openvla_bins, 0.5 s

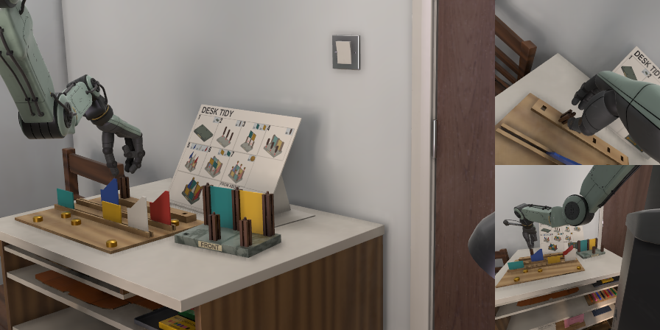R -349 8 2240, 3 98 21, 70 -17 69, 30, tips 19 32 149, 30 81 150, 8 81 150, -13 48 80. Base. Camera 581, -4 -98 -21

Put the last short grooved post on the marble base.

130 149 133 128 130 128 44 129 133 128 128 124 128 128 124 128 128 128 128 128 128 128
